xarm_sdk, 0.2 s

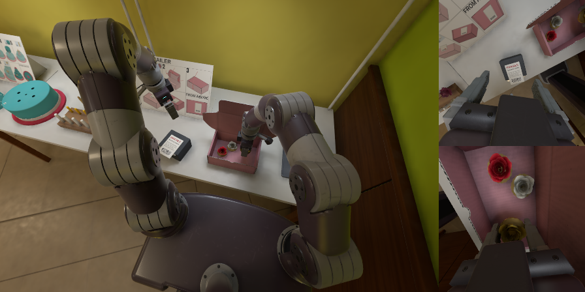R 454 8 92, -1 -1 -100, 100 0 -1, 53. L 441 342 305, 14 -6 -99, -67 -74 -5, 94. Base. Camera 7 19 857, 49 13 -86, 26 -97 0
right.set_servo_cartesian([454.1, 7.8, 91.6, -179.6, 0.4, 90.1])
right.set_gripper_position(475)
left.set_servo_cartesian([441.5, 342.0, 304.6, -177.1, -7.9, -42.6])
left.set_gripper_position(850)
base.move(0.0, 0.0, 0.0)

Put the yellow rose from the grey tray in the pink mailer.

right.set_servo_cartesian([454.6, 7.4, 50.3, -179.8, 0.3, 90.1])
right.set_gripper_position(453)
left.set_servo_cartesian([441.5, 341.8, 304.6, -177.0, -7.9, -42.6])
base.move(-0.1, 0.1, 0.0)
